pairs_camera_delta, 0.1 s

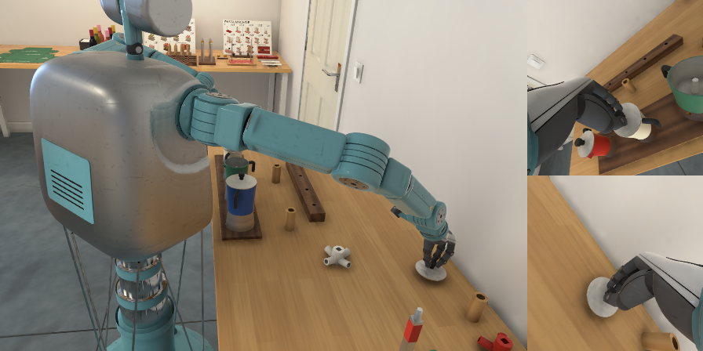R 455 231 1065, -5 88 48, 90 -17 40, 10, tips 15 32 124, 21 57 125, 4 58 125. L -110 -125 1416, -5 91 42, -96 8 -28, 10, tips 16 -33 125, 21 -61 125, 4 -56 126. Base. Camera 1532, 5 -88 -48

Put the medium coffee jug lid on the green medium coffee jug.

R: position x=-19 y=-33 z=-3 rotation rx=+0.2 ry=-2.7 rz=-1.4 grip=-10 thumb thumb_x=+1 thumb_y=+11 thumb_z=-3 index index_x=+0 index_y=-6 index_z=-2 middle middle_x=+0 middle_y=-4 middle_z=-2 | L: position x=+0 y=+1 z=+1 rotation rx=-0.1 ry=+0.0 rz=+0.0 grip=+2 thumb thumb_x=+0 thumb_y=+1 thumb_z=+0 index index_x=+0 index_y=-2 index_z=+0 middle middle_x=+0 middle_y=-2 middle_z=+0 | base forward=+0 left=+0 turn_left=+0.0
